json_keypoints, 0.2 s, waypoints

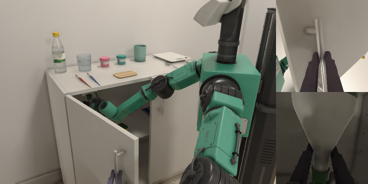R 725 -302 179, 77 -62 -18, 63 78 0, 33. L 365 251 210, 18 -98 0, 98 18 0, 12. Camera 155 809 742, 22 -90 -38, -97 -24 0
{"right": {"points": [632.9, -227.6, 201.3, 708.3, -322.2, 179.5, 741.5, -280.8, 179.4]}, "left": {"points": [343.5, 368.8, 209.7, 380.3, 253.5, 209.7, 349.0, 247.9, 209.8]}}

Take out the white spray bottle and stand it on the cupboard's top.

{"right": {"points": [632.8, -227.5, 201.4, 711.3, -318.2, 179.6, 738.2, -284.7, 179.5]}, "left": {"points": [342.6, 370.8, 208.4, 373.5, 254.4, 208.7, 353.9, 250.9, 208.7]}}
